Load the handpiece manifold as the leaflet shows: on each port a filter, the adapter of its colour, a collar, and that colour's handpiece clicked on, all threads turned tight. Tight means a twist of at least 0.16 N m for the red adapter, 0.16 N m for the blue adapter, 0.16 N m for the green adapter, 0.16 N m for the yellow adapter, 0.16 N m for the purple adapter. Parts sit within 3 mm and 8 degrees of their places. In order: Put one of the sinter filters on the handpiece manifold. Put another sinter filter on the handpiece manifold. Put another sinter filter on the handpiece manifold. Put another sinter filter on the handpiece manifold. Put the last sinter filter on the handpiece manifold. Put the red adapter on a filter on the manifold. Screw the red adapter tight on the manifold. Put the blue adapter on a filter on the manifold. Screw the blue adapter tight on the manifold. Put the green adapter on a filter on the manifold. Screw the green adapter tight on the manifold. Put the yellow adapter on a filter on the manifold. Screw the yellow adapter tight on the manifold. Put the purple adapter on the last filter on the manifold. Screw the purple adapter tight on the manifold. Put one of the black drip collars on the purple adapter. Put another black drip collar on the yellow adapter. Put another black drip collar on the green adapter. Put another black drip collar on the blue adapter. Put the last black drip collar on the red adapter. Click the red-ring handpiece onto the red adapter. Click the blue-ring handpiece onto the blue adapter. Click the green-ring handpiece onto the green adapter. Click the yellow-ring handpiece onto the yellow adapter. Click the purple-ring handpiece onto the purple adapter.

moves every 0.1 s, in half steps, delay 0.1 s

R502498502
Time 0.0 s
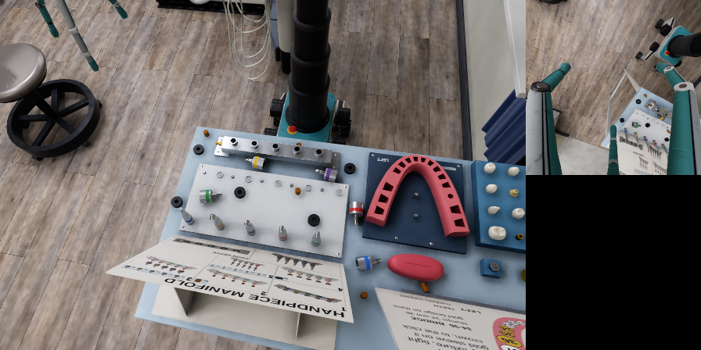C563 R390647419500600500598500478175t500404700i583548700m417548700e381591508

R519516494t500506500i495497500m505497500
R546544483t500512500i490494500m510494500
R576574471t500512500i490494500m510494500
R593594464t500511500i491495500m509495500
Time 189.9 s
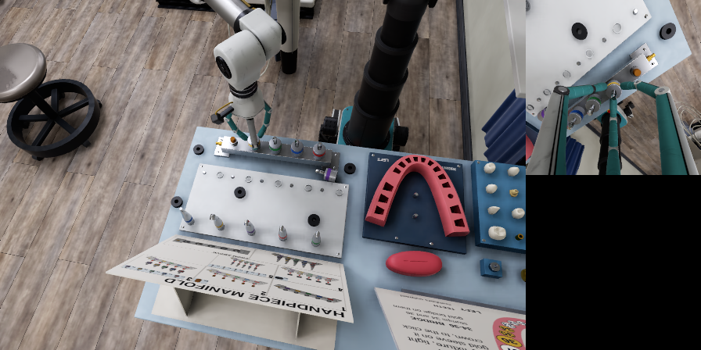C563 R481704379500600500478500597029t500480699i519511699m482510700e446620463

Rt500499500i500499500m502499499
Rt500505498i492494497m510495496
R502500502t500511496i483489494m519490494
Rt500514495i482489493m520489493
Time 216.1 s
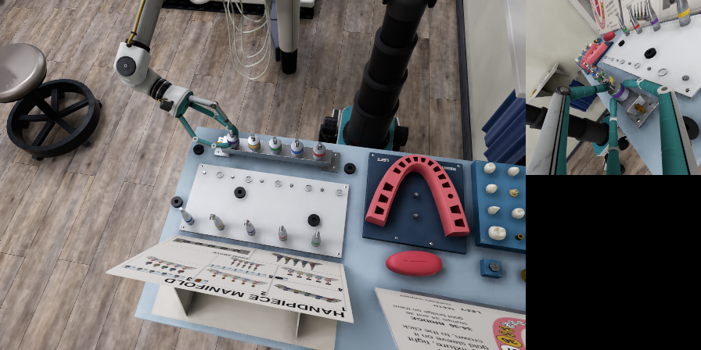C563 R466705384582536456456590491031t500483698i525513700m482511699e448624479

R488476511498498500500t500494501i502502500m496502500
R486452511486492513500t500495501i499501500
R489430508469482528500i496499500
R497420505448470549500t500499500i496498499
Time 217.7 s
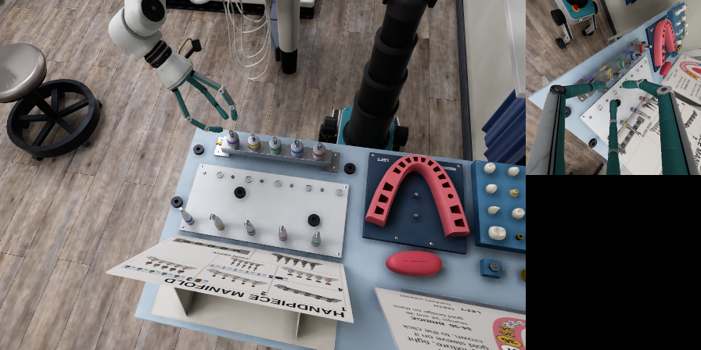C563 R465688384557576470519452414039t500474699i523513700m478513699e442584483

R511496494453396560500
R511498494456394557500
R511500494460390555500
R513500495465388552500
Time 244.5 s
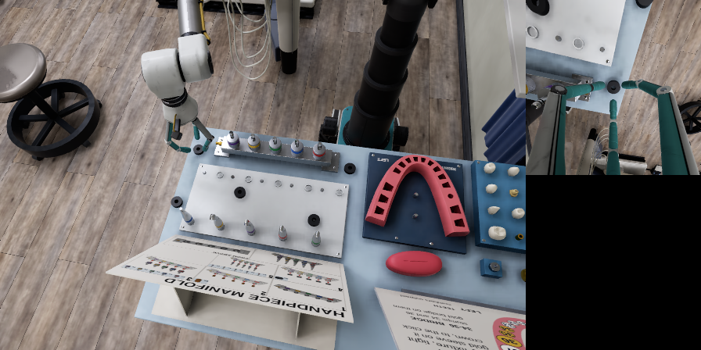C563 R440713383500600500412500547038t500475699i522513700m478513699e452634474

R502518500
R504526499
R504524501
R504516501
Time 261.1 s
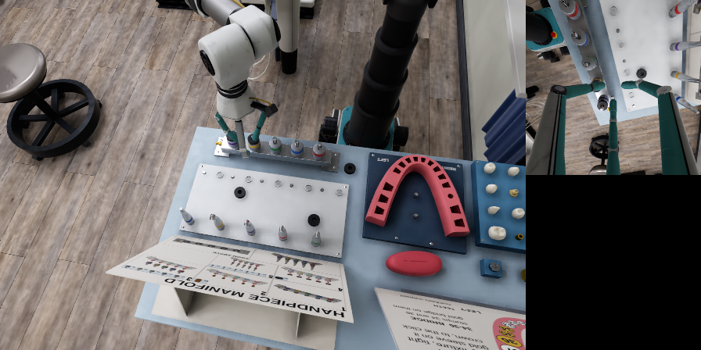C563 R476690366501600500417501444036t500475699i522512699m479512699e453633453

R476590417
R485596446
R492584471
R498554490
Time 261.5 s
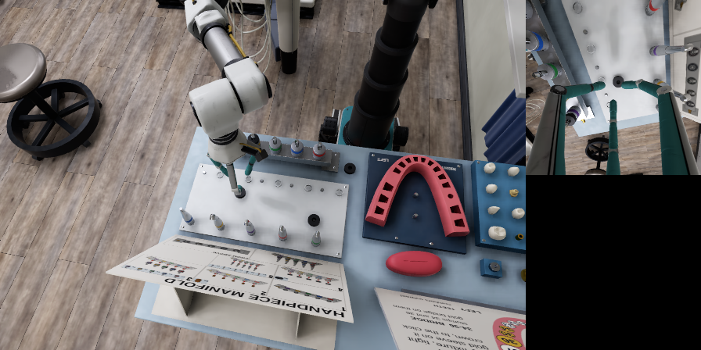C563 R471704349501600501417501445037t500475699i522512699m478513699e459639439

hold
hold
hold
hold
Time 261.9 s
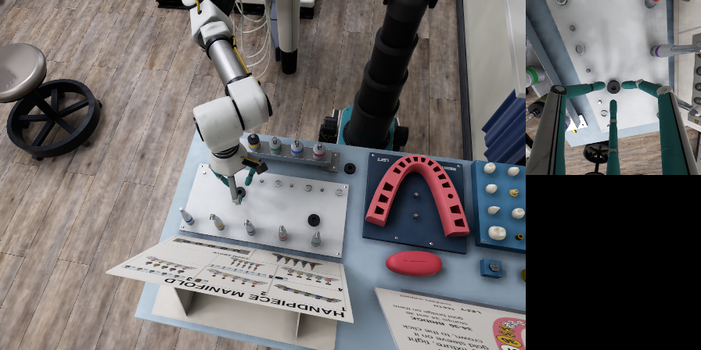C563 R471711347500600501417501444037t500475699i522512699m478513699e461641439

hold
hold
R502510502
R500520502
R502528502
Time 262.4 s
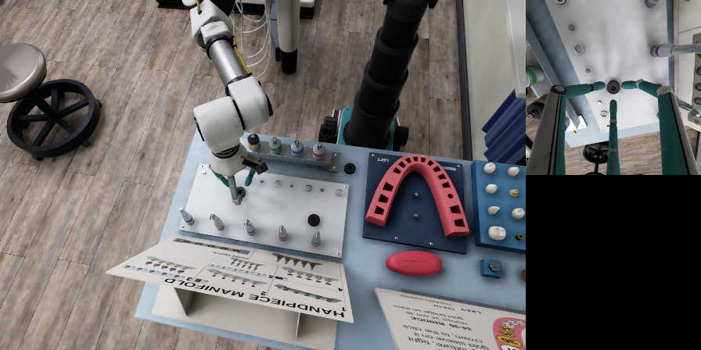C563 R471712347500600500417500444037t500475699i522512699m478513699e461642439

R500526502
R502516502
R502506502
hold
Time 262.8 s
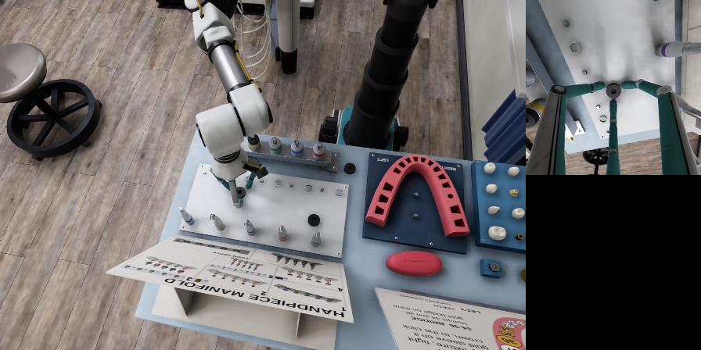C563 R471716348500600500417500444037t500475699i522512699m478513699e462643439

Rt500502500i499499500m502499500
Rt500504500i497498500m503498500
hold
Rt500504501i497498501m503498501
Rt500504501i497498501m503498501
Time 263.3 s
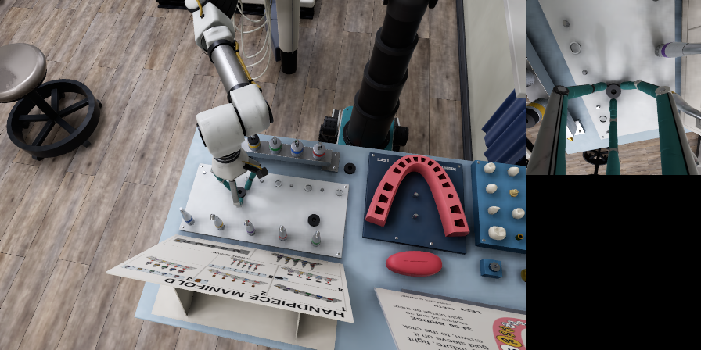C563 R471716348500600500417500444031t500479699i519511699m480511699e462643439

Rt500505500i496498500m504498500
Rt500506500i495498500m505497500
Rt500502499i498499499m502499499
Rt500506498i493496498m507496498
Rt500509497i488493496m512493496
Rt500509497
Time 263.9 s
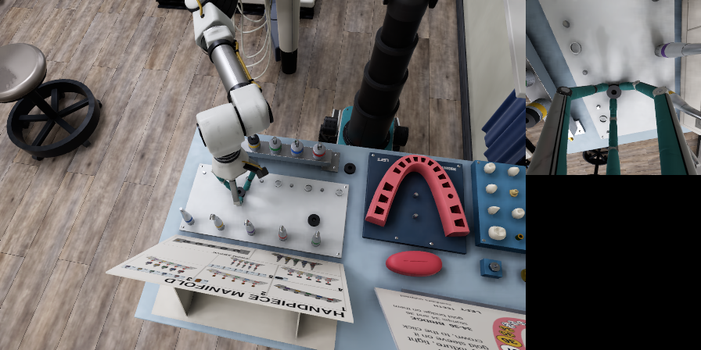C563 R471716347500600500417500444025t500482700i517510700m482510700e462643439

Ri489494496
Rm511494496
hold
hold
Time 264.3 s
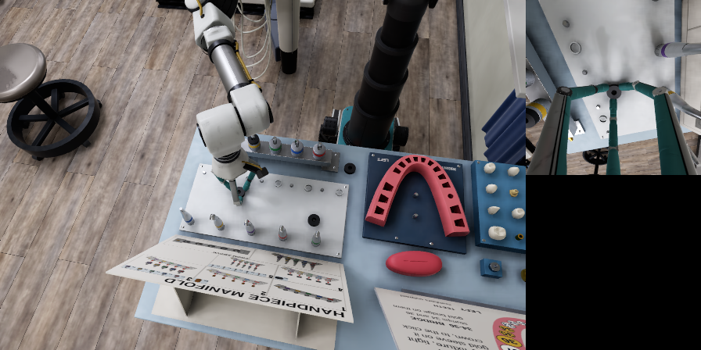C563 R471716347500600500417500444023t500484699i516509699m483510699e462643439

R502486502
R502472502
R505450505
R513434514t500505499i493496498m508496498
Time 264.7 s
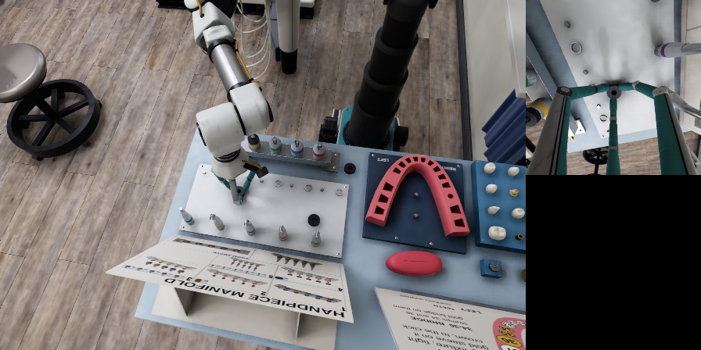C563 R471715348500600500417500444023t500484699i516509699m483510699e462643439

R532420537
R552418559m509495498
R573428584m509495497
R584438596t500506498i491496497m510494497e471478559
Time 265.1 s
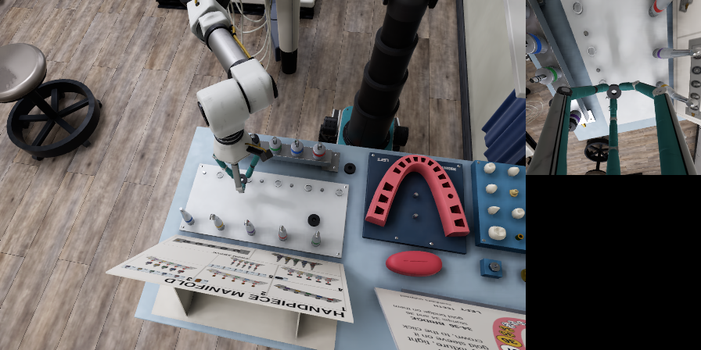C563 R475702353500600500417500444024t500483699i516509699m483510700e459640443

R589448603t500507498i490496497
R584456598i489495496m512493496
R568482578
R547508554t500507498
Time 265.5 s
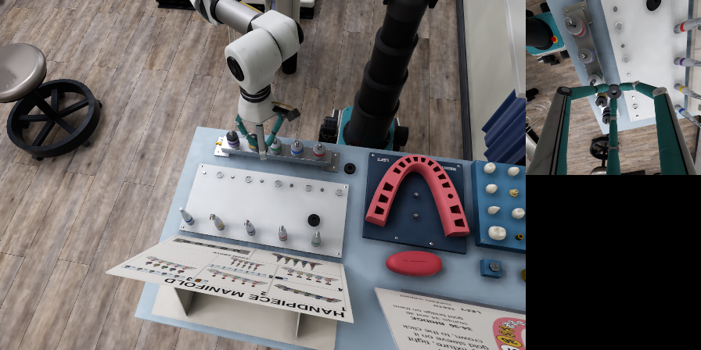C563 R488693367499600499417499444023t500484699i516509699m483510700e454636453

R526516530502502498500
hold
hold
hold
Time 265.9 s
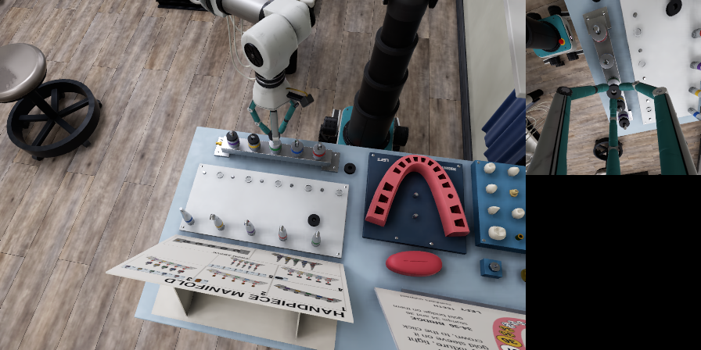C563 R495694377500600500416500445023t500484699i516509699m483510700e454637457

hold
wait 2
R502502502
R504506501
R504518501
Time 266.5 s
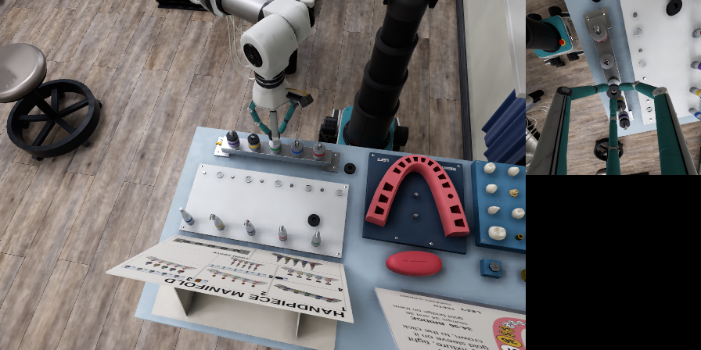C563 R495694377500600500416500445023t500484699i516509699m483510700e454637457

R504528501
R502536502
R502536502
R502524502
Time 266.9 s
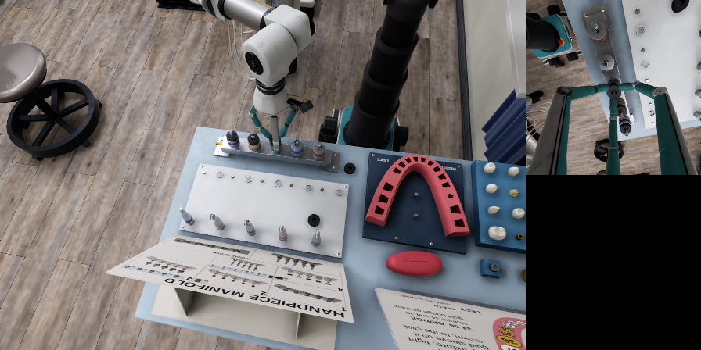C563 R495700377500600500416500445023t500484699i516509699m483510700e454638457

hold
hold
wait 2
R502498502500498500500t500504499i495498498m506497498
Rt500499500i500500501m500500501
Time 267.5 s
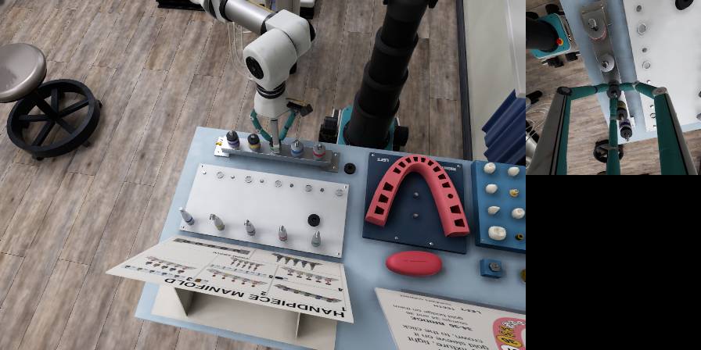C563 R495702377500600500416500445023t500484699i516509699m483510700e455639458

Ri501500500m499500500
R502496500t500498500i501501500m499501500
R502486500t500498500i502501500m498501500
R504470501t500501500i499500500m501500500
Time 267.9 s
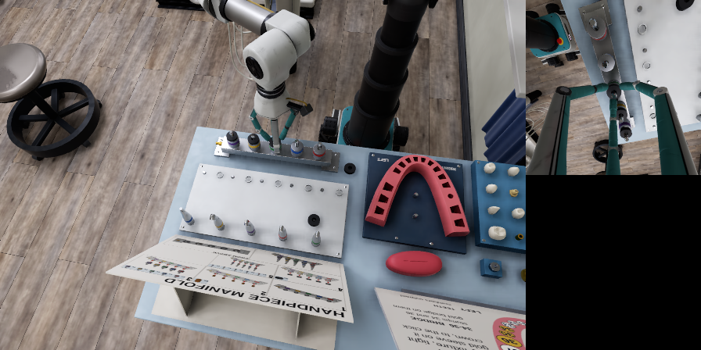C563 R495702377500600500417500444027t500482700i517510700m481511700e455639458

R516448507500496502500t500494500i504502500m496502500
R531426512500490502500m497502500e489476484
R556404507500478500500e480452461
R575394496500468500500e479430433
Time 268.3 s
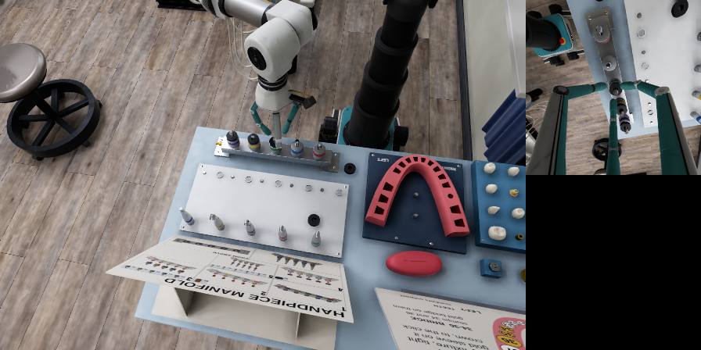C563 R497696377500600500418500443032t500478700i519511700m479512700e454637456

R580418452500460500500e496432395
R575458406502458500500e518450372
R561508372502462500500e538476372
R544542361500470500500e552502390
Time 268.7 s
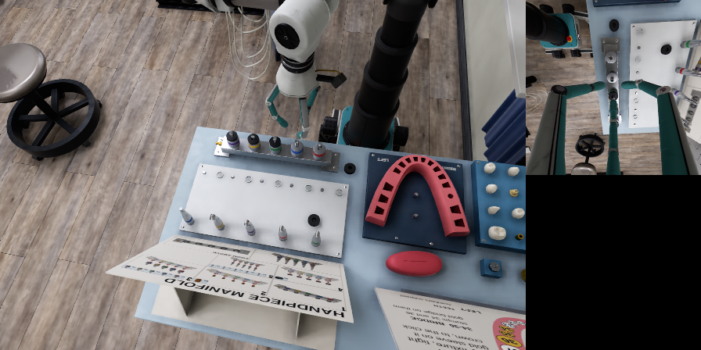C563 R510680370499600499433499426037t500475700i521512700m478513700e453627439

R529570366500476500500
R518588372498480498500
R513598377498484500500
R508598382496486501500
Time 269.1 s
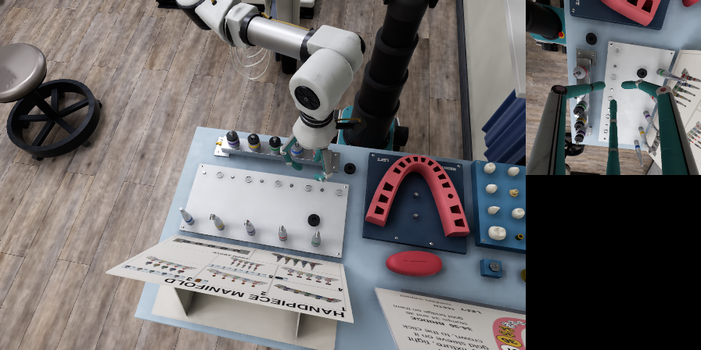C563 R516691346500600501446501416037t500475700i522512700m478513700e464629420

R506592407496488501500
R504582438496492501500
R503554473
R500526492
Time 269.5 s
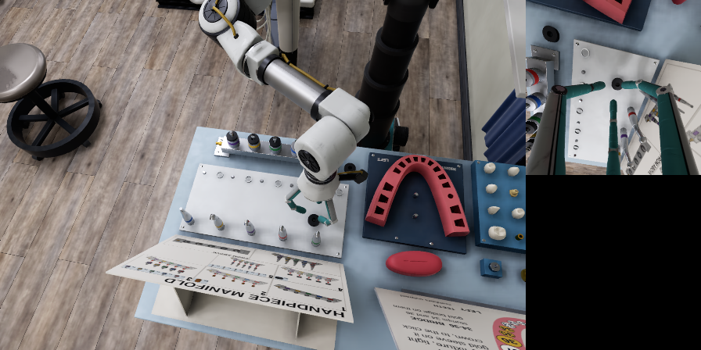C563 R517706329500600501452501412037t500475700i522512700m478513700e476635410

hold
hold
hold
hold
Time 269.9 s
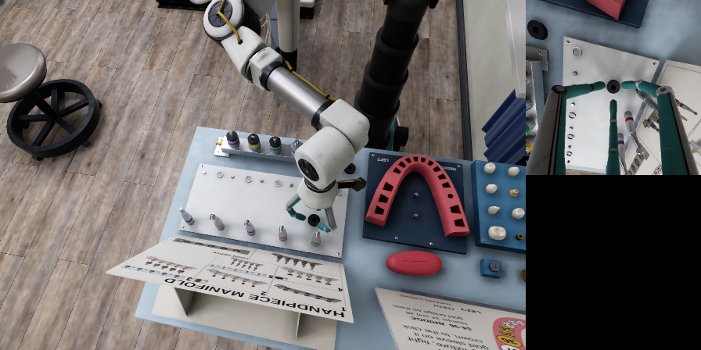C563 R517711327500600500453500412037t500475700i522512700m478513700e477636409

hold
R505508503
R505520503
R505528503
R503526504
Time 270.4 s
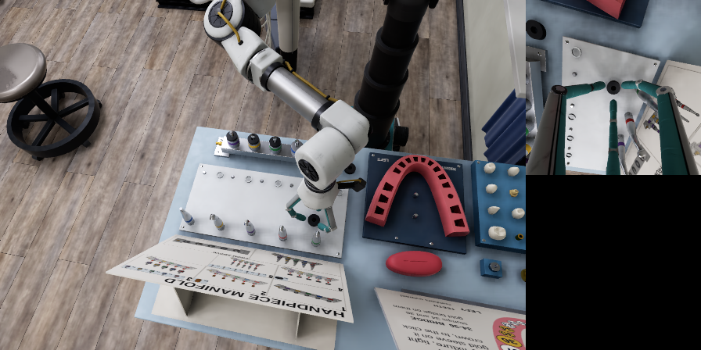C563 R517713327500600500453500412037t500475700i522512700m478513700e477637410

R502516502
hold
hold
hold
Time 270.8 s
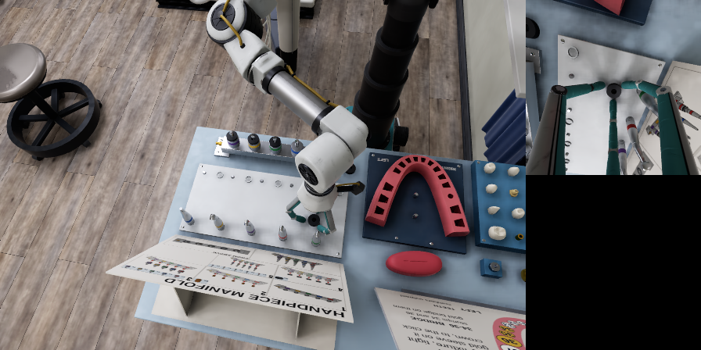C563 R517716327500600500453500412037t500475700i522512700m478512700e478638410

Rt500505500i496497500m505498500
hold
Rt500505500i496498500m505498500
Rt500505500i495498500m505497500
Rt500505500
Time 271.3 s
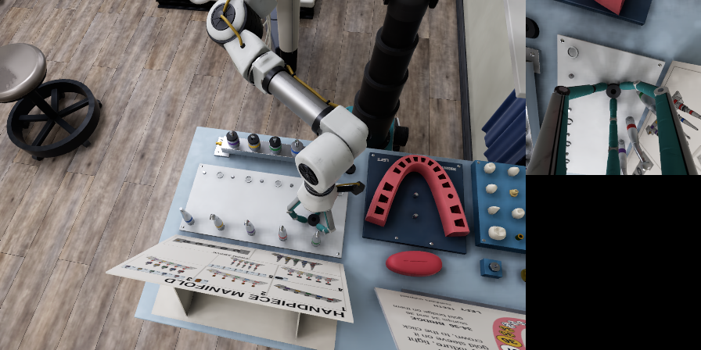C563 R517716327500600500453500412028t500480700i518510699m482511700e478638410

Rt500501500i499500500m501499500
Rt500504498i494496497m506496497
Rt500508497i489493496m512493496
hold
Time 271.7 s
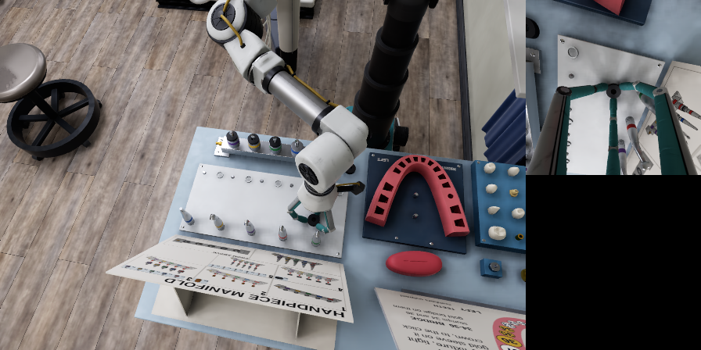C563 R517716327500600500453500412026t500482700i517510700m482510700e478638410

Rm510494497
Ri491494497
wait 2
R502486502e493490497
R503474506
R498458523
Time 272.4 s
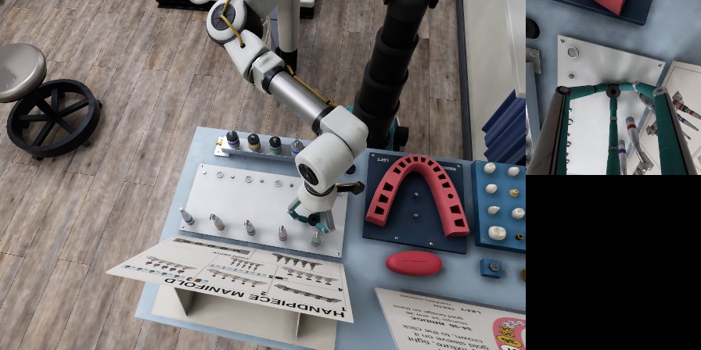C563 R518716327500600500453500412024t500482699i516509699m484510699e478638410

R495450550
R486442586
R482438616
R479434632
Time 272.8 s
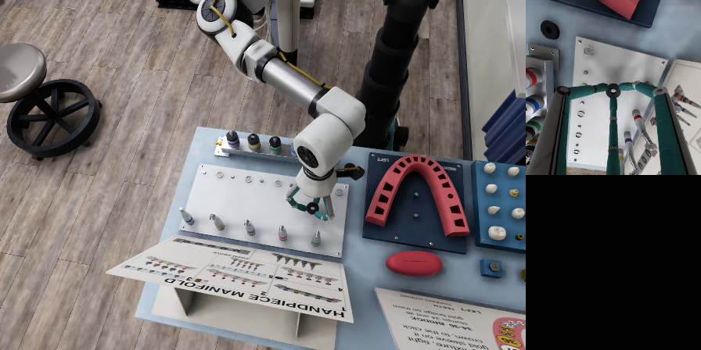C563 R516708335500600500453499412024t500482699i516509699m484510699e471636415

R478436639e423462596
R478434639
R479440632
R486466609
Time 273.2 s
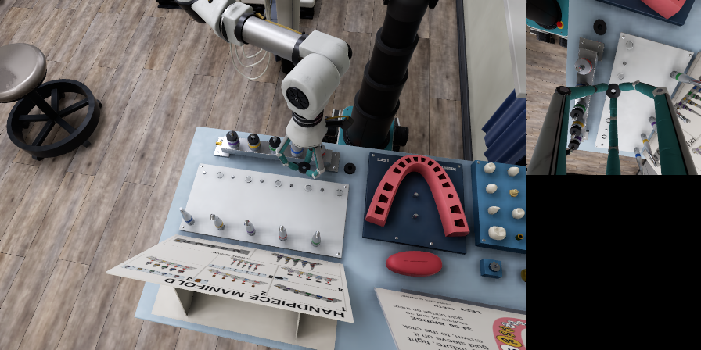C563 R512697358499600499453499412024t500482699i516509699m484510699e458630432

R491494577
R498510541
R501506516
hold
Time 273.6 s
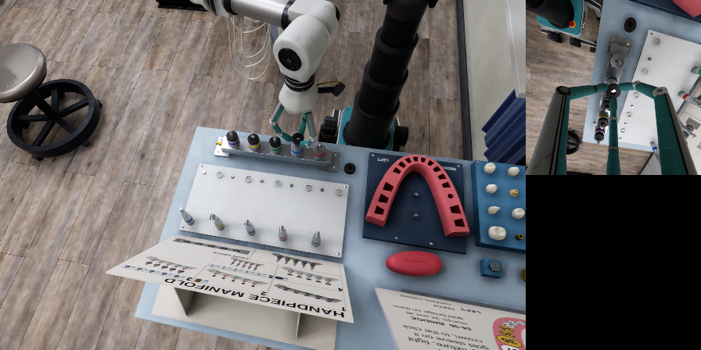C563 R509694373500600499453499412024t500482699i516509699m484510699e451626444

Ri491493497m509493497
hold
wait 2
R500500500
R500506500
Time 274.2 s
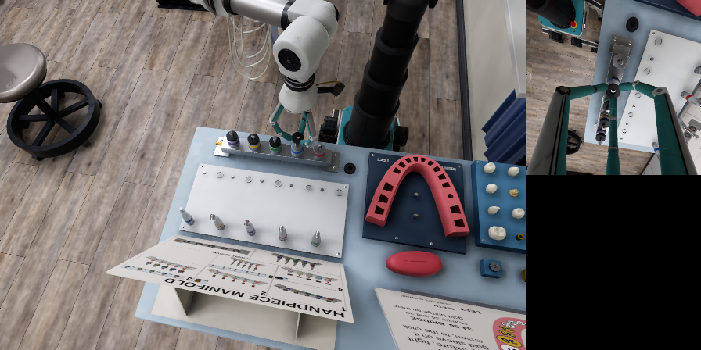C563 R509694374500600500453500412024t500482699i516509699m483509699e451626444

R500516500
R500528502
R502534502
R502534502
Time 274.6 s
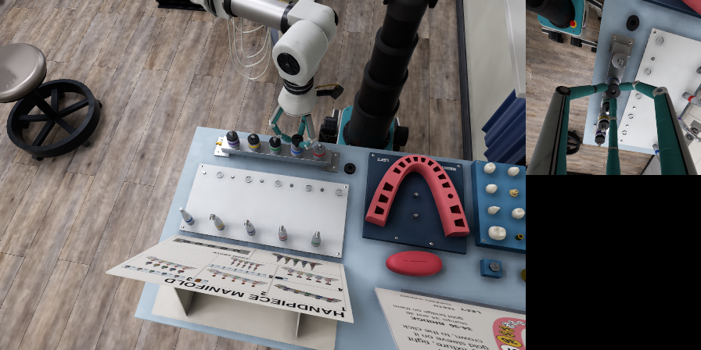C563 R509697374500600500453500412024t500482699i516509699m483509699e452627444

R502524502
hold
hold
hold
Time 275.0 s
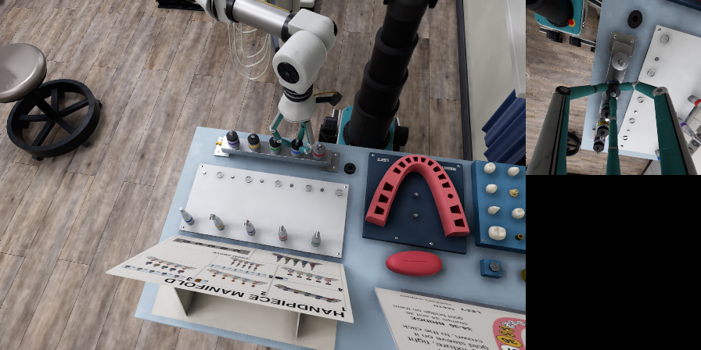C563 R509702374500600500453500412024t500482699i516509699m483509699e452629445

hold
R502498502500498500500t500504499i496496499m505497499
Rt500501500i500500501m500500501
Rt500499500i501500500m499500500
R504496501t500498500i501501500m499501500
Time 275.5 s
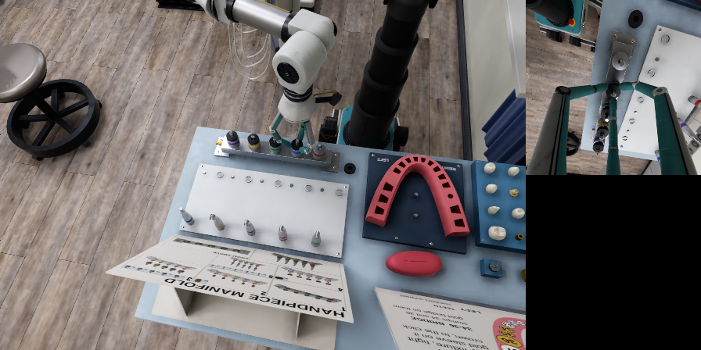C563 R509702374500600500453500412025t500482699i517509699m483510699e452629445

R504486501t500498500i502501499m498501499
R504470501t500501500i499500500m501499500
R508444498498498500500t500496500i503502500m496502500
R522424496498488500500i503502500m497502500
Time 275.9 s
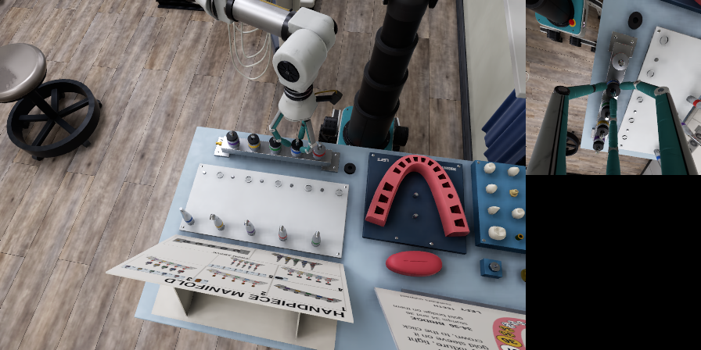C563 R509700374500600500454500411029t500479699i518510699m481511699e452628445

R562422484500462500500t500495500i504502500
R603440472502434502500e537504405
R633484462502416502500
R637532459500414502500
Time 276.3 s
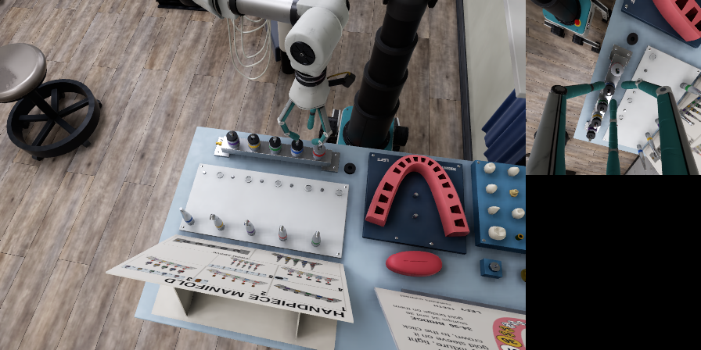C563 R518688371500600499472499404037t500475700i522512699m478512699e454627436

R620582467500424500500
R593612476500440500500
R560616486500460500500
R535600493498476498500
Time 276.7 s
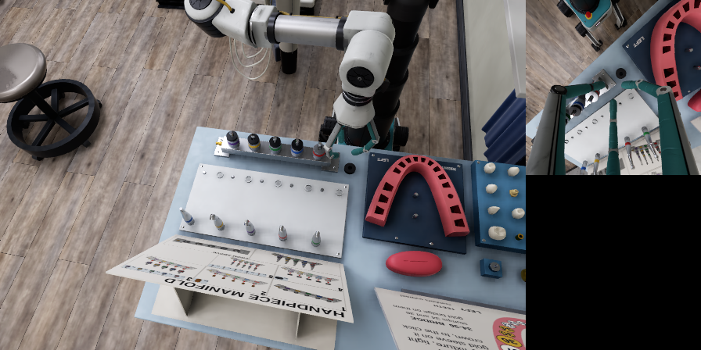C563 R539699364499600500519501402037t500474700i522512699m478513699e468635420

R518562497498488498500
R506530501
hold
hold
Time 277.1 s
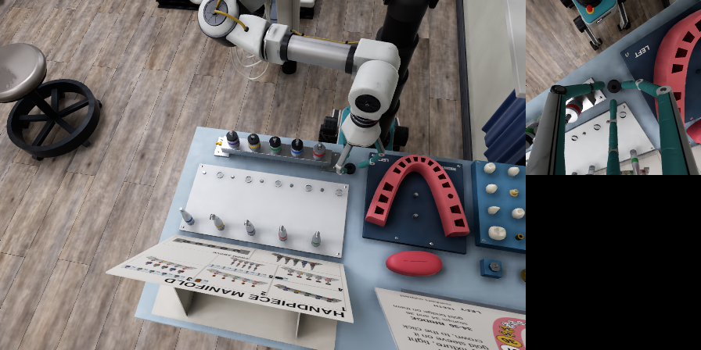C563 R543713363500600500530500405037t500474700i522512699m478513699e472641420

hold
hold
hold
R504508501
R505518503
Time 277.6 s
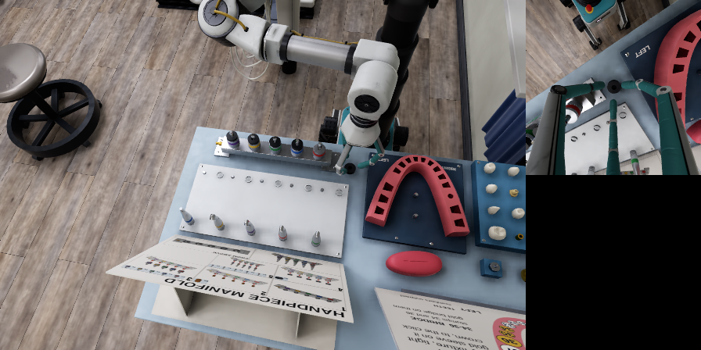C563 R543713363500600500530500405037t500474700i522512699m478513699e472641420

R505526503
R502526502
hold
R502508502
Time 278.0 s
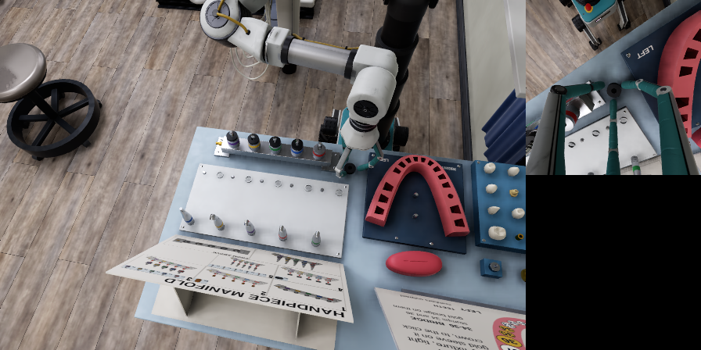C563 R543717363500600500530500404037t500474700i522512699m478513699e472643421

hold
hold
Rt500503500i498499500m502499500
Rt500505500i496498500m504498500
Rt500505500
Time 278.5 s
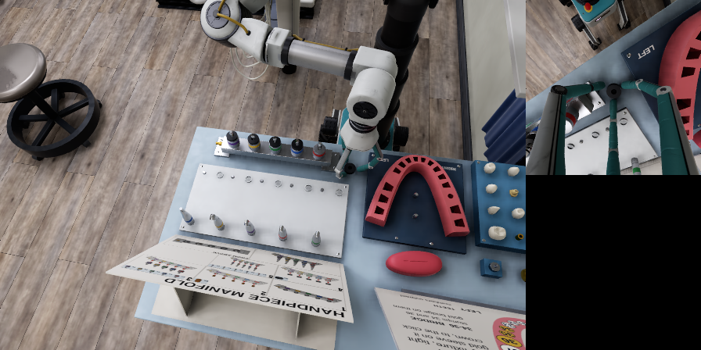C563 R544718363500600500530500404035t500476699i521512699m479512699e473643421

Rt500505500i496498500m504498500
Rt500505500i496498500m504498500
Rt500505500i496498500m504498500
Rt500502499i498499499m502499499
Rt500505498i493496497m508495497
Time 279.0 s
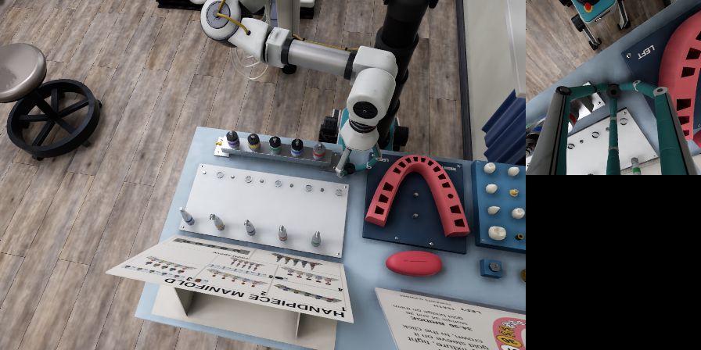C563 R544718363500600500530500404026t500482700i517510700m483510700e473643421

Rt500508497i489494496m511493496
hold
hold
R502486502t500507498i491495497m510494497
R502470502e491484494
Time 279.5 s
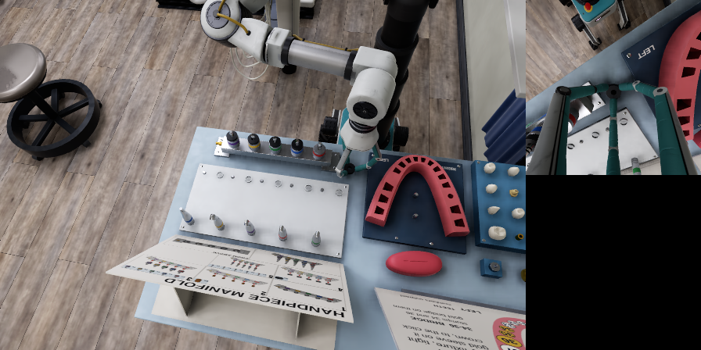C563 R543718363500600500530500404024t500483699i516509699m483510699e473643421

R502446500m511494496e488474490
R498428502
R481406508
R457394519
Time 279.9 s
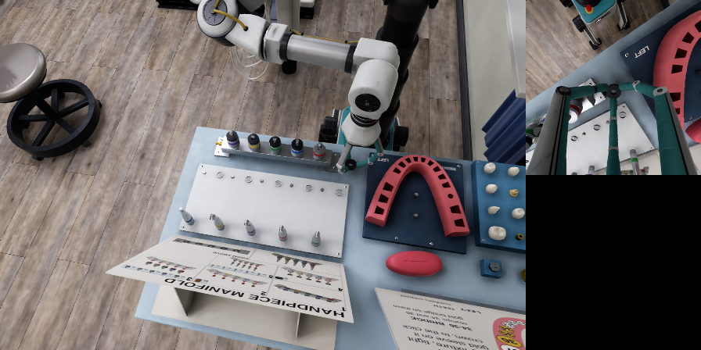C563 R543711363500600500530500404024t500483699i516509699m484510699e471640419

R425400531
R406422539
R413462535
R438494526
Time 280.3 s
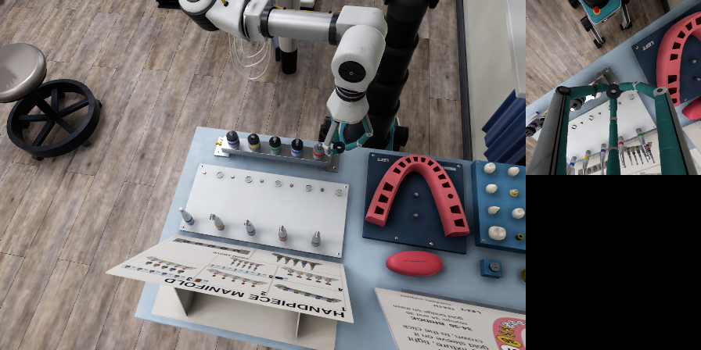C563 R534695367500600499530499404024t500483699i516509699m484510699e461631426

R468510514
hold
hold
hold
